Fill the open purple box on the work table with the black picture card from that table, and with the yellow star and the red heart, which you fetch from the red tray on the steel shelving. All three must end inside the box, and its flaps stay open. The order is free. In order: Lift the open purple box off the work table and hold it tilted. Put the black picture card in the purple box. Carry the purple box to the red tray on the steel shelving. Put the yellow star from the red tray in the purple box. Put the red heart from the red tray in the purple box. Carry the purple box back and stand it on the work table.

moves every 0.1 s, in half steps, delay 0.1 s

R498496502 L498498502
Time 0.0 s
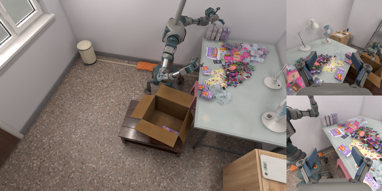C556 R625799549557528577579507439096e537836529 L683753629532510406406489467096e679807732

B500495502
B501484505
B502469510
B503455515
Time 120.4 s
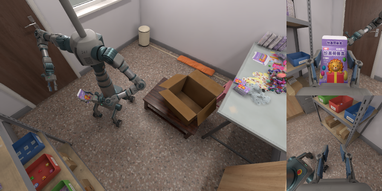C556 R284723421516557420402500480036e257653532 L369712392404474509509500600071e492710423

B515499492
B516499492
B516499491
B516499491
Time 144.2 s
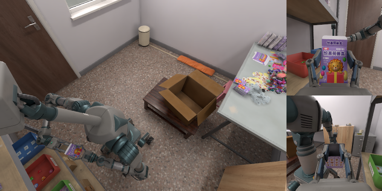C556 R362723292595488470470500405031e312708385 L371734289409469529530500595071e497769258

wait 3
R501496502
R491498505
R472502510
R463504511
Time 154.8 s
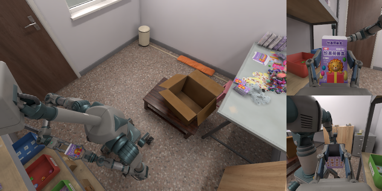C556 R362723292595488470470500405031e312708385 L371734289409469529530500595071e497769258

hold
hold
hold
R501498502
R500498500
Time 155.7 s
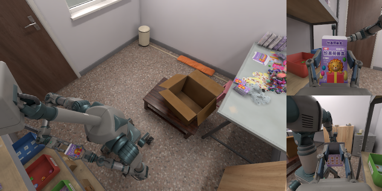C556 R358724293595488470469500405031e312707386 L371734289409469529530500595071e497769258

R472502510
R487500506
R497498502
hold
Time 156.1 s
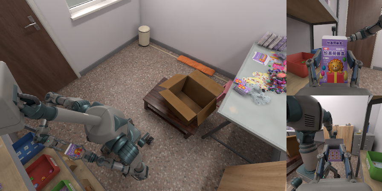C556 R354725295595488470469500405031e312707387 L371734289409470529530500595071e497769258

hold
hold
R503498500 L503494500e497500505
R503500500 L501488502e497496512
Re501494492 L501482502e497490512
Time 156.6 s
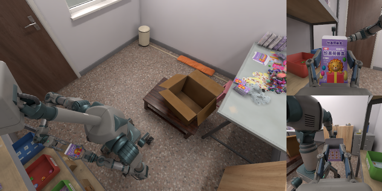C556 R354725295595488470469500405031e312707387 L371734289409469529530500595071e497768259

R503498500e503492490 L503478500e497482510
Re503490490 L503474500e499478508
Re504488489 L503468500498500501500e497474510
Re506486488 L501466502e499470511
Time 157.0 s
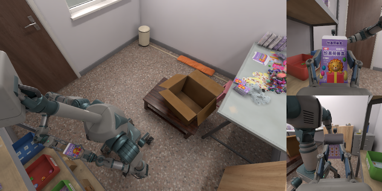C556 R354725295595488470469500405031e313704386 L371728289409469529530501595071e497764261

Re506486488 L501462502e499466511
R503500500e507484487 L503458500e499464511
Re509482485 L503458500e499460508
Re509480485 L503456500e499458511
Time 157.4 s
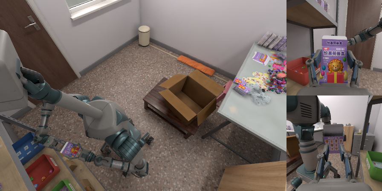C556 R354725295594487470469500405031e314700384 L371720289409469529530501595071e497756264

Re509480483 L503454500e498458507
Re509480483 L503454500e497458500
Re510480484 L502454499e496458498
Re510482484 L501456502e497458502
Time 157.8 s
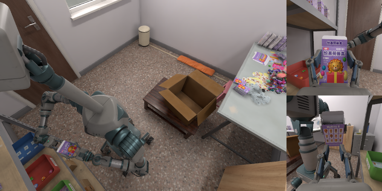C556 R354725295594487470469500405031e316695381 L371711289409469529530501595071e497746264

R503496500e512480483 L501456502e498458507
Re512480483 L503458500e500458513
R504496499e512480480 L503458500e501460520
Re512480480 L503462500e500462523
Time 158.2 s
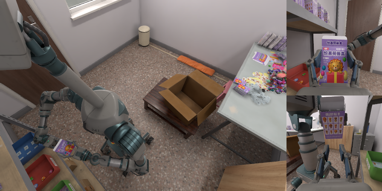C556 R354725295594488470469500405031e319690378 L371702289409469529530501595071e498737267

R503494500e509482483 L503468500e500468516
Re509486485 L502472499e498474507
Re509490488 L502474499e497478502
Re507492489 L503478500e497482502
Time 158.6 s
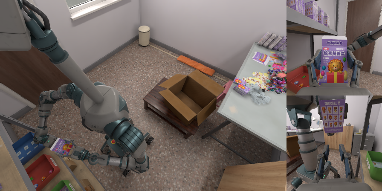C556 R354725295594488470469500405031e321687375 L370696289409469529530501595071e498731270

L503484500e498486501
L503488500503500500500e497492502
hold
hold
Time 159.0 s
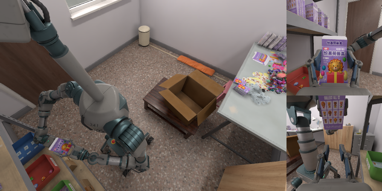C556 R354725295594488470469500405031e321686374 L371694289409469529530499595071e498729270

hold
R498492504502504503500 L504500499498500497500
R495492507505510503503 L504502499495502494500
R490494510507514505500 L506500501494504489500e486444350
R490494513508516507500 L511504494496504488500e480412310
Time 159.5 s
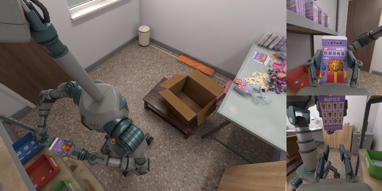C556 R353725296593490465465502406034e321684379 L371695289409472530531500595071e497724255

R487492513511518507500 L515514483493504485500e483412350
R484492518512526509500 L516512485491506482500e483414386
R475488527516534513500 L519516485487508474500e478396388
R469488532520540515500 L522522483486508470500
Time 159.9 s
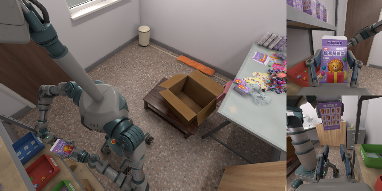C556 R349724299586499449450507414034e321675391 L373697286407485534534502594071e493704227

R469488532522544515500 L521524478485508468500
R469488532522544515500 L522522480485510468500
R468488533520542515503 L522520480485510468500
R468488533520542515500 L522520480486508466500
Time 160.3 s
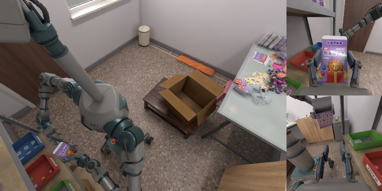C556 R342722306565518426424512436034e324660408 L377703282409510540540503592071e489681211

R468488533522542515500 L521520481486508466500
R468488533522542515500 L521520481485510468500
R466488532520542515500 L522520480485510468500
R466488532520542515500 L524520481485508468500
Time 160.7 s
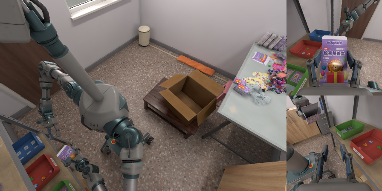C556 R335720314537537415407511465037e330644418 L381708277416535542546503589071e482657204

R468488533521542517500 L524520481485508468500
R469488532520540515500 L522518483486508470500
R474490528517534512500 L519516485488508472500
R482492522513526510500 L514512489490506477500
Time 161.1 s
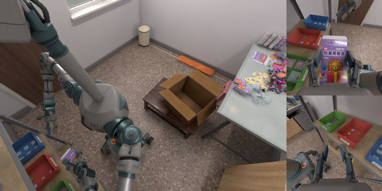C556 R327718321506552415400504495037e338636425 L386712272428556541551502586071e473636205

R488492514509518508500 L509506493493504485500
R495494507505510503500 L506502498497504492500
R500496503501504502500
hold
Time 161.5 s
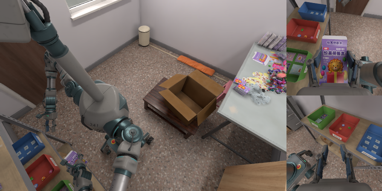C556 R325718324494558419400500507037e342636429 L387714271435564541553500585071e469629207

hold
hold
B500498500
B499493500
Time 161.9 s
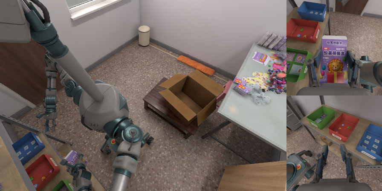C556 R325718324494557418400500507037e342637429 L387714271435564541553500585071e469629207

B498485500
B497477501
B496469501
B495462501
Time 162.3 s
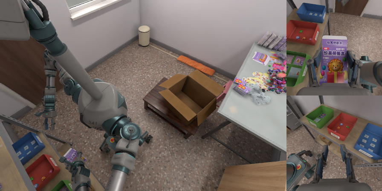C556 R319717329494558419400499507037e335636436 L382714277435564541553500585071e462629214

B494456501
B493451501
B493446500
B492441500
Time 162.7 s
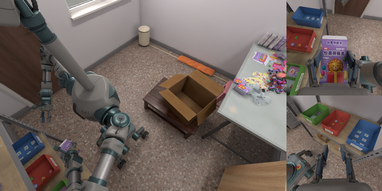C556 R304718345494557418400500507037e321636451 L367714293435564541553500585071e448628230

B492437501
B491434502
B491431501
B491429501
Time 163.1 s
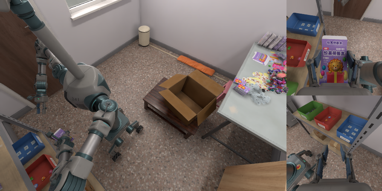C556 R285718366494557418400500507037e301636471 L348714313435564540553500585071e429629250

B491427501
B490428501
B490428501
B491430501
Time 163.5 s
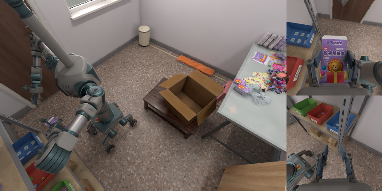C556 R263718388495557418400500506037e279636494 L326714336435564540553500585071e408629273

B491433501
L503498498 B491436501
B492440501
B493444501
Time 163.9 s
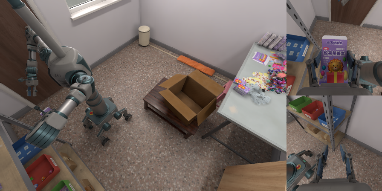C556 R244718408495557418400500506037e260637514 L307714356435564540552500585071e390629294

B493449501
B494455501
B495461501
B496468500
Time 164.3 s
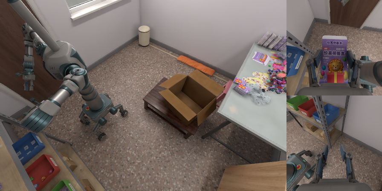C556 R230718422495557418400500506037e245637528 L293714371435564540552500585071e377629308

B497476500
B498484500
B499491500
B498497501
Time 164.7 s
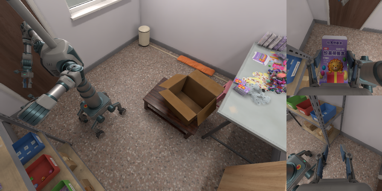C556 R224718428495557418400500506037e240637534 L288714376435564540552500585071e372629314

B495500503
B489500507
B483500511
B476500514
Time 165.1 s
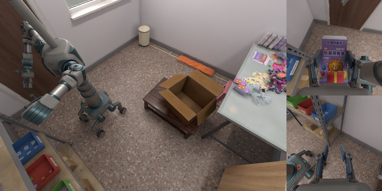C556 R228718428497558418400500504037e241637535 L292714378434564539550500586071e377629317

B470500517
B464500521
B459501525
B454501528
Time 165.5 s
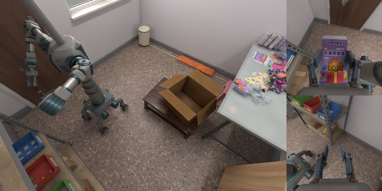C556 R238718433502557418400500498037e244636540 L305714387432564534545500589071e392629331

B448500531
B444500533
B441500535
B437499538
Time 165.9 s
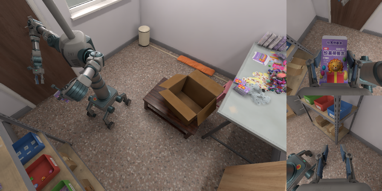C556 R254718441510557419401500488037e250636548 L325714402428564528536500593071e417629355

B433499540
B431499541
B429499542
B427499543
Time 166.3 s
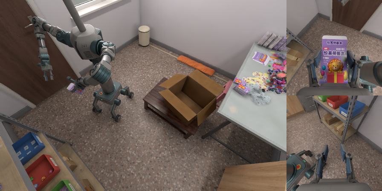C556 R272718453520557421403500476037e255636559 L347714423426564519524500597071e445629388

B426499544
B425499545
B426499544
B426499544
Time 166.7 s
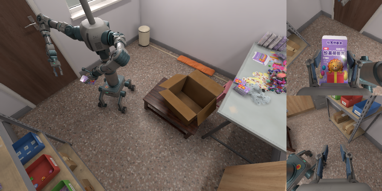C556 R290718469530557424407500463037e259636571 L369714449424564509511500599071e470629427

B427499544
B429499543
B432499540
B435499539
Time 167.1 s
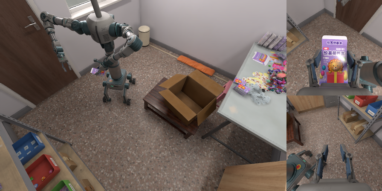C556 R305718486540557428413500452037e261636583 L386714476423564499499500600071e489629467

B438500537
B441500535
B445500533
B450500530
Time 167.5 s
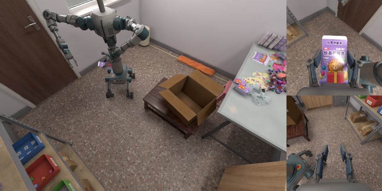C556 R316718501547557433418500442037e262637593 L398714500424564490488500599071e501629502

B455500527
B461500523
B466500520
B472500517
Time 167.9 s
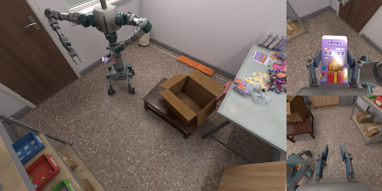C556 R322718513552557436423500437037e262637601 L404714517425564485481500598071e507629527

B478500514
B484500510
B490500505
B496502503
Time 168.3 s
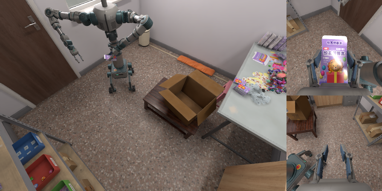C556 R325718518554557438425500434037e262637604 L406714525425564483478500597071e509629538

B498511507
B496526516
B493539523
B492543525
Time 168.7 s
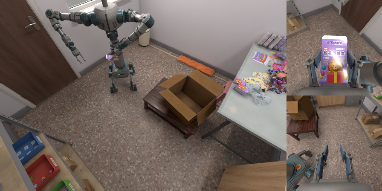C556 R336719517557557441428501431037e271637601 L417714527427565480474500596071e522629546

B494537521
B497520512
B499505505
hold
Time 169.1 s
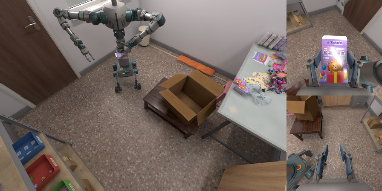C556 R356716518558558443430498428037e283637598 L436714532426563476470500595071e535629553

B499498501
B499502502
B499506502
B499508503
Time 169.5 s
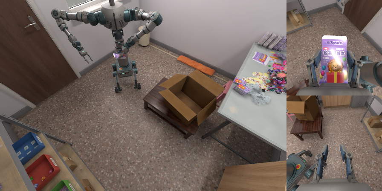C556 R351718517559557443431500428037e282636598 L432714531428565476469500595071e534628554

B499509504
B499508504
B499507504
B499507505
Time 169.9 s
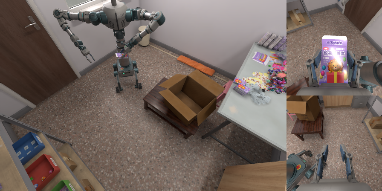C556 R358718518560557444432500427037e286637597 L438714533427564475468500595071e539629557

B499508505
B498509506
B498510506
B498510506
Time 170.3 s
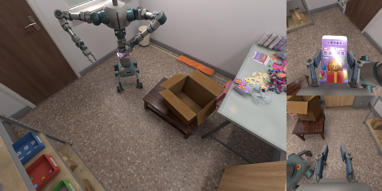C556 R363718518561557445433500426037e290637596 L443714535428564474466500594071e543629560

B498511506
B498511507
B499511507
B498510507
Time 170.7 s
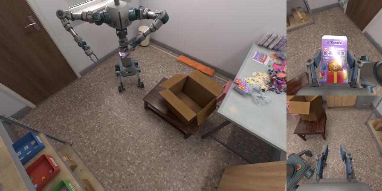C556 R370718518562557446434500425037e295637595 L449714537428564473464500593071e549629564

B498510506
B498510506
B499510506
B498509506
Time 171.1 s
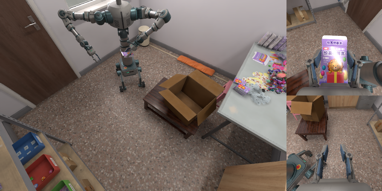C556 R375718519563557447436500423037e300637594 L455714539429564471463500593071e554629568

B498509505
B499509505
B499508505
B499506504
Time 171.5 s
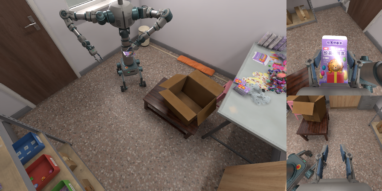C556 R381718519564557448437500422037e304637594 L459714540429564470461500592071e558629571

B499505504
B499505503
B499504502
B500503502
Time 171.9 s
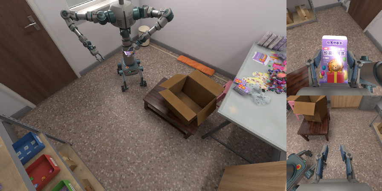C556 R383718520564557449438500422037e306637593 L462714542430564470461500592071e561629573

B500502501
hold
hold
hold
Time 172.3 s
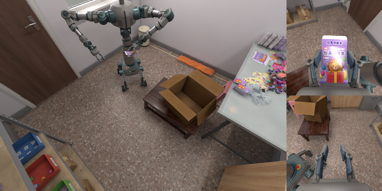C556 R384718520564557449438500422037e307637593 L463714542430564469460500592071e561629573

B500501501
hold
B499502501
hold
